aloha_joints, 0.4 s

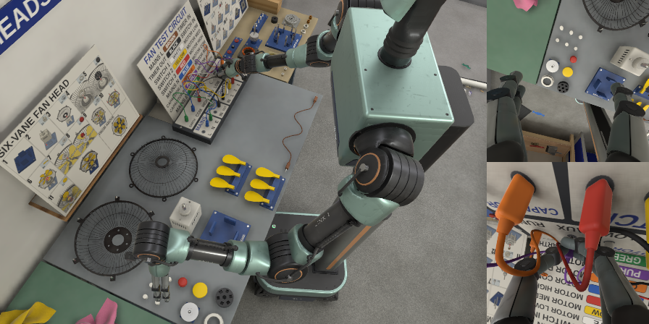R joints 0 31 51 -12 -13 -51, 473 -618 862, 62 -44 -65, 38 89 -24, 0, tips 0 -7 144, 12 -2 142, -12 14 147. L joints 25 17 89 17 -114 90, 529 341 1079, 0 0 -100, 0 -100 0, 126, tips 0 75 145, 12 -74 147, -12 -74 147. Torso joints 931. Base. Camera 356 581 2070, -1 -51 -86, -100 -5 5
[0.437, 0.291, 1.545, 0.288, -1.984, 1.563, 1.00, 0.000, 0.075, 0.145, 0.012, -0.074, 0.147, -0.012, -0.074, 0.147, -0.003, 0.538, 0.892, -0.213, -0.219, -0.888, 0.00, 0.000, -0.007, 0.144, 0.012, -0.002, 0.142, -0.012, 0.014, 0.147, 0.931, 0.000, 0.000, 0.000]

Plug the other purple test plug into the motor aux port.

[0.440, 0.289, 1.543, 0.285, -1.985, 1.562, 1.00, 0.000, 0.075, 0.145, 0.012, -0.074, 0.147, -0.012, -0.074, 0.147, 0.003, 0.535, 0.880, -0.209, -0.217, -0.895, 0.00, 0.000, 0.020, 0.125, 0.012, -0.017, 0.133, -0.012, -0.016, 0.131, 0.930, 0.000, 0.000, 0.000]
